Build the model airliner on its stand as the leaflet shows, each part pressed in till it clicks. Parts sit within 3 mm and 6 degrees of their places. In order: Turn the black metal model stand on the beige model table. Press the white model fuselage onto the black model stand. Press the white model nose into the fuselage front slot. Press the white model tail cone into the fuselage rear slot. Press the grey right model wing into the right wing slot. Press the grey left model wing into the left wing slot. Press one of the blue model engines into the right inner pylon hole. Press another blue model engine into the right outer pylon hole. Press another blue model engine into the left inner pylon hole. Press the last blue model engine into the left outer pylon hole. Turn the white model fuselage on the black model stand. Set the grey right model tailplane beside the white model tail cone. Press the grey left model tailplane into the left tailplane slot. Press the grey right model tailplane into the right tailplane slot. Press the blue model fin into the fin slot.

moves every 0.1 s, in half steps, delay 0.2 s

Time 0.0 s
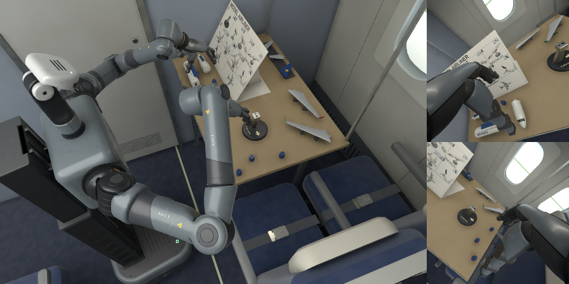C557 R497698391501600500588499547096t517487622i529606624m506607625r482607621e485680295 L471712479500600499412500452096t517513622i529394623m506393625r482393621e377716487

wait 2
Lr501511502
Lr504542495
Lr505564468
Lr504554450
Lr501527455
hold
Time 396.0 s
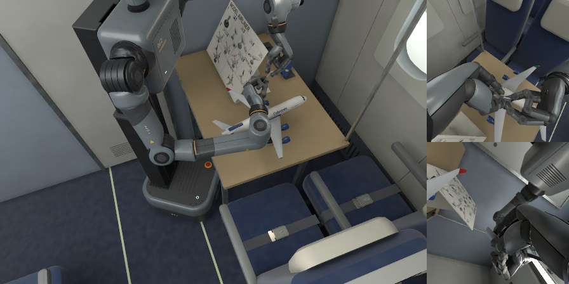C557 R531702439561503580423478560000t517539623i524554624m506553624r487541558e439716378 L538692444449577462414453520003t517468623i525441624m506456566r487458558e510660550

L503498501t499503501i500497501m500500506r500501505
L513486506m500501505r500501505
L524472513t500502500r500501504
L526468514
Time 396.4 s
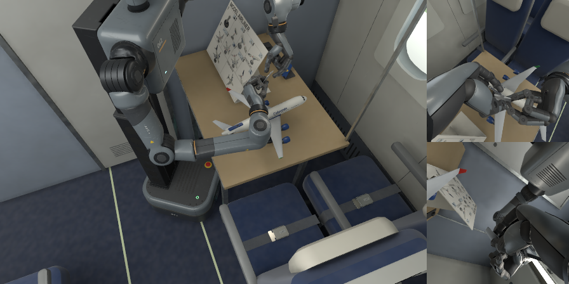C557 R531702439561503580423478560000t517539623i524554624m506553624r486542557e439716378 L539691445449577462414453520009t517472624i525435625m506456573r487459564e510660550

L524472513
L514482508
hold
hold
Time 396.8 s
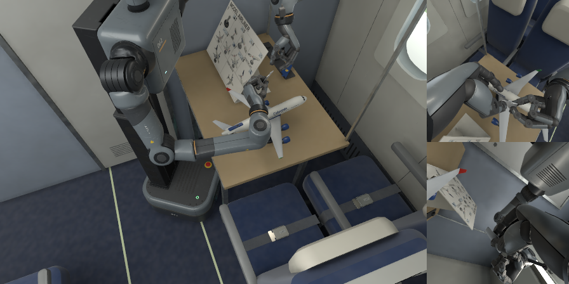C557 R531702439561503580423478560000t517539623i524554624m506553624r486542557e439716378 L544685448449577461414453520010t517472623i525435625m506457574r487460567e511657550

hold
Lt500502500i500498500m500500501
Lt500510502i501488502m500499512
Lt499524502i502474502m500485534
Lt500534500i503468500m500455547
Lt500531497i503471496m500441537
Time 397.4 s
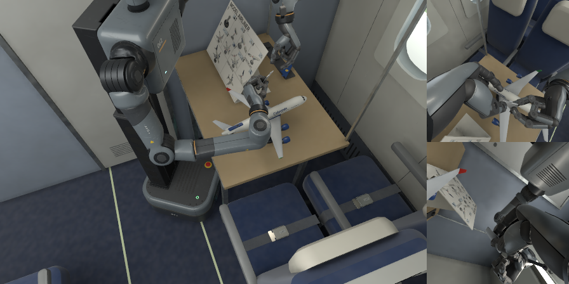C557 R531702439561503580423478560000t517539623i524554624m506553624r486542557e439716378 L544685448449577462414453520025t517481625i526423627m506456588r487460567e511657550

Lt501520496m500457517
Lm500473502
Lm500489499
hold
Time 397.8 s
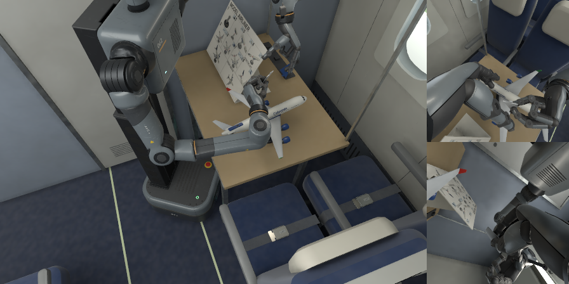C557 R531702439561503580423478560000t517539623i524554624m506553624r486542557e439716378 L544685448449577462414453520094t517511623i529399625m506402625r487460567e511657550

hold
hold
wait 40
R498506484489502493500 Lt500489502i500503500m500505500
R496514465476504486500 Lt500483502i499508500m500511500
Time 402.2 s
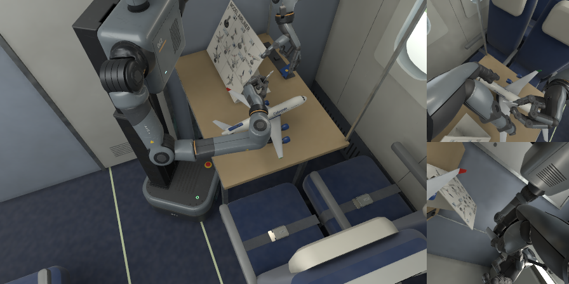C557 R531702439561503580423478560000t517539623i524554624m506553624r486542557e439716378 L544685448449577462414453520096t517513622i529399625m506393624r487460567e511657550

R490520444464504477500 Lt500483501i499509499m500512500
R486526428456504473500 Lt500488500m500512500
R484530427454506472500 Lt500489500i499506499m500512500
R482530434451506471500e461480452 L499500496i499510500m500512500
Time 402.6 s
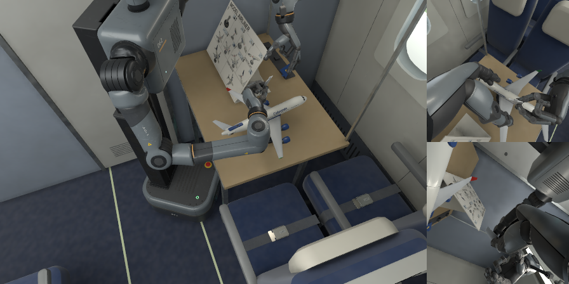C557 R530705430564511576423501564000t517539623i524554624m506553624r486542557e435713368 L544685448449577461414453520073t517496624i528408625m506404624r487460567e511657550

R484532438450508469500i499491496m500493497r500501500 L488504479505502492500t500493500i500502500m500500501
R487538436452508469500 L475510456510506481500t500491499i500502500m500499500r500500499
R490550427452508469500 L461522433514512469500t499500500i500503500m500504500r500500501
R491558418452506469500 L451536418515516460500t499500500i500503500m500504499r500499500
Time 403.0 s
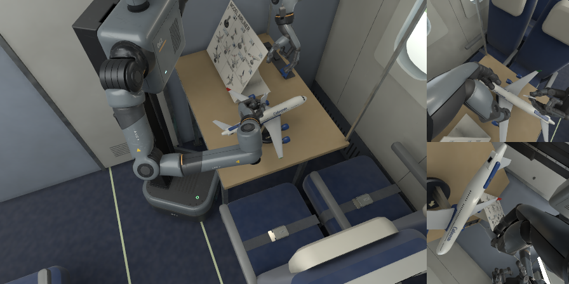C557 R527713415571522567431540561000t517539623i524554624m506553625r486543557e426708358 L543686445452580464412456520056t517487624i527415625m506413625r487460567e513657547

R487562418452506469500 L446550416507522455500t500496500i500506500m500507499r500500498
R478562427454506468500 L446558422498528454500t500502500i500502500m500503500r500500499
R466556448454508468500 L445564433490532457500r500500501
R453546466454508468500e403484510 L446566439483534459500
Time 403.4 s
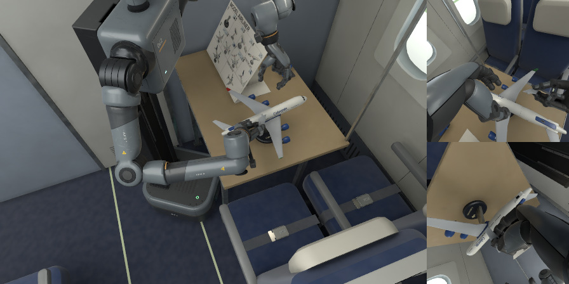C557 R525727396581524553450577540000t517539623i524554624m506553625r486543557e413704353 L532697426477594477407485533047t517483624i527419625m506419624r487460565e520659535

R441536479453510466500e392478520 L445568448480540469500r500500501
R433528491454510468500e389472528 L442570459484546478500
R434520499457510471500 L448564481491550493500
R439514503463510473500 L456556503498552507500
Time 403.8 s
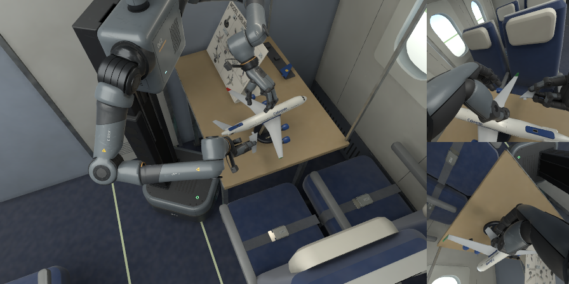C557 R513735390589520540474596512000t517539623i524554624m506553625r486543557e390699356 L521712414492595470420512559051t517487624i527419625m506419625r487460567e519668532

R454510508471508479500 L468546518506548515500
R472508510478506487500 L475536520508542516500e501486508
R488506507489504493500 L485530516507532512500
L489524510505522509500
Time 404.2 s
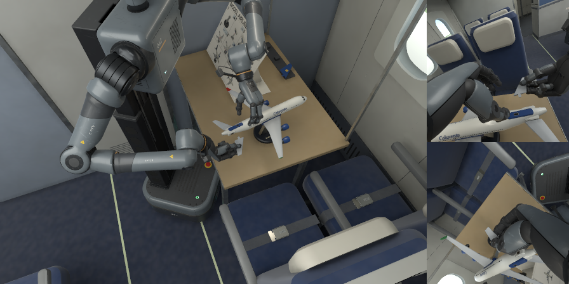C557 R503738391594513531490599490000t517539623i524554624m506553625r486543557e375694364 L512722416475595478445505583051t517487624i527419625m506419625r487460567e519666534

R500502500500500500500 L495514504503512503500
L498504501501504502500
R498500501
hold
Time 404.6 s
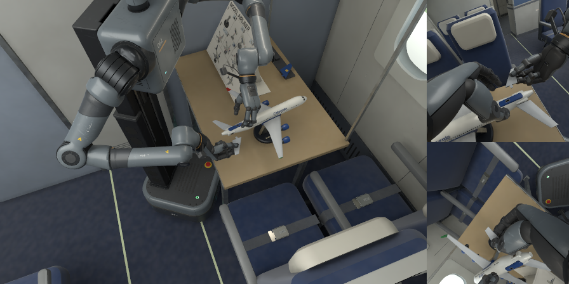C557 R502738391594512531491599489000t517539623i524554624m506553625r486543557e374694366 L511725417470594484454501589051t517487624i527419625m506419625r487460567e519666534

hold
hold
R496502506501496497500t502518493m500492496 L497518499502500499500
R491502512501494497500 L495536498
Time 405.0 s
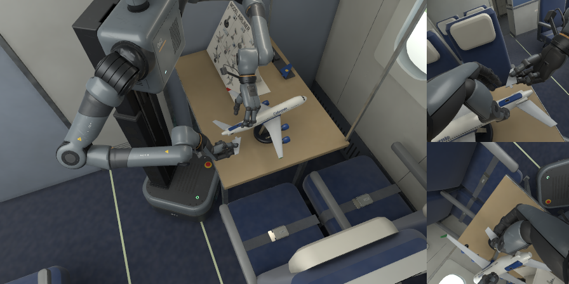C557 R502738391594512531491599489000t517539623i524554624m506553625r486543557e374694366 L510725417470594483454501589051t517487624i527419625m506419625r487460567e519666534

R490504512503494497500 L495542498
R491502512502494495500 L497538499
R495502508 L496530499
L496524499t500497500i500503500m500503500
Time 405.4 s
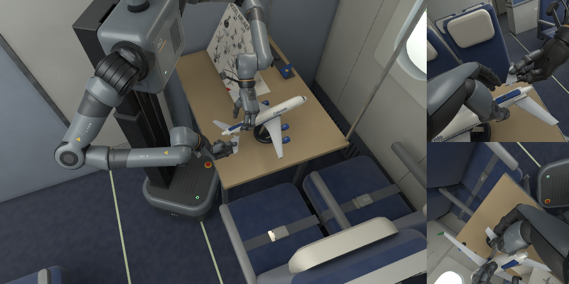C557 R501739393593510534493599490000t517539623i524554624m506553625r486543557e373692363 L510732417470594484454500589051t517487624i527419625m506419625r487460567e518670533

L497516499t500495500i500505500m500505500
L499510498m500505500
L500504500t500496500i500505500m500505500
Lt500496500i499505500m500505500
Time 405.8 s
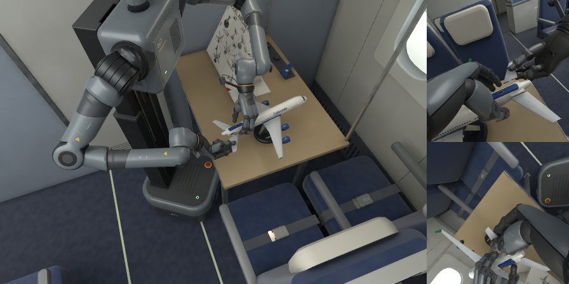C557 R500739394593509535494599490000t517539623i524554624m506553625r486543557e373691363 L509737417470594484454500589045t517484624i526422625m506423625r487460567e518672532

Lt500496500i499505500m500505500
Lt500496500i499505500m500505500
Lt500496500i499506500m500499500
Lt500496500i499506500m500499500
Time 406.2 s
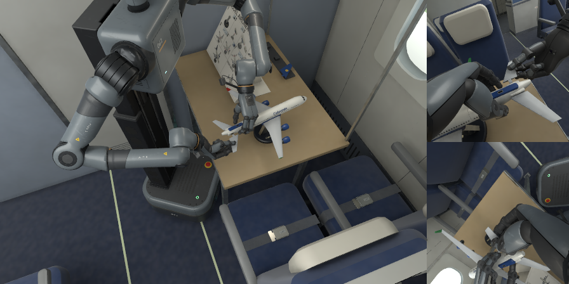C557 R500739394593509535494599490000t517539623i524554624m506553625r486543557e373691363 L509737417470594484454500589036t517480624i526428625m506427625r487460567e518672532

Lt500496500i500500499
Lt500497499i500504499m500503499
Lt501490498i499508498m500507498r500500498
Lt501484496i499512498m500510497r500500497
Lt502482495i499513497m500510497
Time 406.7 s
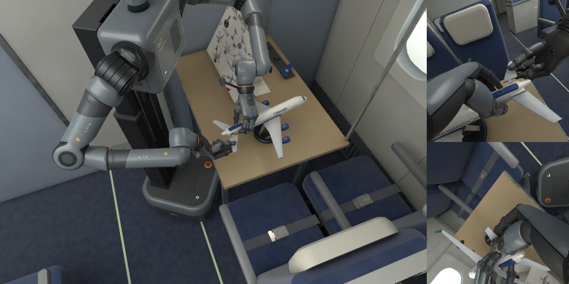C557 R500739394593509535494599490000t517539623i524554624m506553625r486543557e373692363 L509737417470594484454500589030t517476623i526430625m506428624r487460566e518672532

Lt502481495m500510497r500500497
Li499512497r500500497
hold
R501498502 Lr500500497
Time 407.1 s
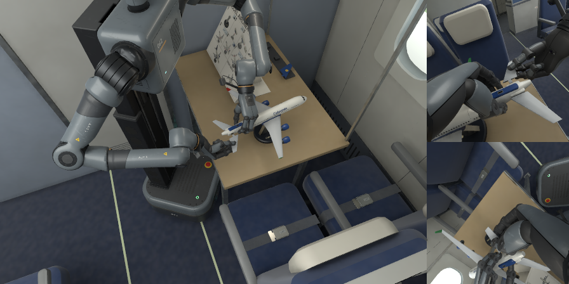C557 R500739394593509535494599490000t517539623i524554624m506553625r486543557e373691363 L509737416470594484454500589029t517475623i526431625m506429624r487460562e518672532

hold
hold
R499500503 Lr500499497
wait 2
R499500503
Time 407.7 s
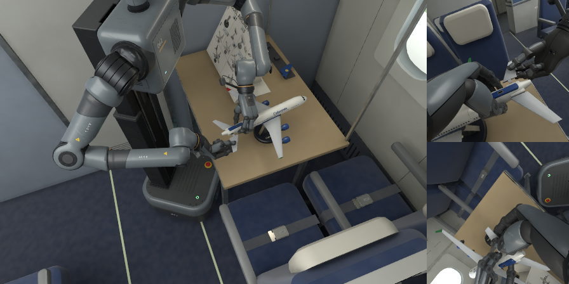C557 R500739394593509535494599490000t517539623i524554624m506553625r486543557e373692364 L509737416470594484454500589029t517475623i526431625m506429624r487459558e518672532

R498500505 Lr500499499
R495500510
R493500511
R493500511
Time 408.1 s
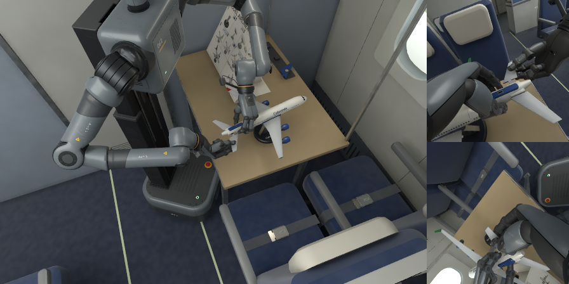C557 R500739395593509535494599490000t517539623i524554624m506553625r486543557e373692365 L509737416470594484454500589029t517475623i526431625m506429624r487458557e518672532

R495500510m500491496
R496500508
hold
hold
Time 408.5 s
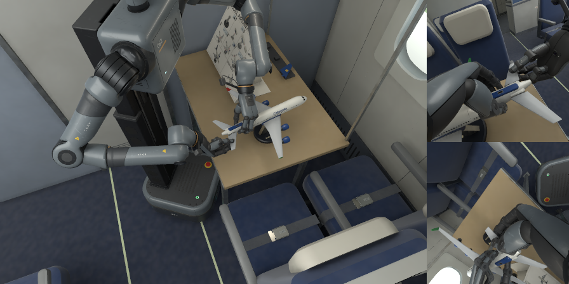C557 R499739397593509535494599490000t517539623i524554624m506553625r486543557e372692366 L509737416470594484454500589029t517475623i526431625m506429624r486458556e518672532

hold
Rt504530485i499485493m500485491r500499501 Lt503469489i498519494m500515495r500500501
Rt507543472i498477488m500478485 Lt506454477i498527489m500523490
R500500506t508545469i498476487m500477484 L499500496t507452475i498528489m500524489
R500500513i498475487r500500499 L501498491t507452474i498529488m500525489
R499498515m500476484 L500498489i498528489r500500499
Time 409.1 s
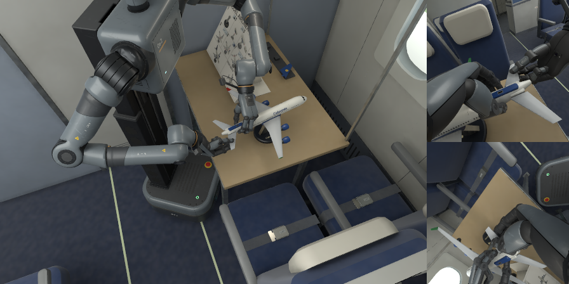C557 R499739397593509535495599489000t517540622i524554624m506553624r487542557e372692366 L509737416470594484454500589027t516475623i525432624m506430624r486458557e518672532

R500500517500498500500t508544470 L502498487t508451474
R501500519 L501498485i498525490m500521491
R501500521 L500498483497500499500
R504500522 L500498483t509447473i498523490m500521490
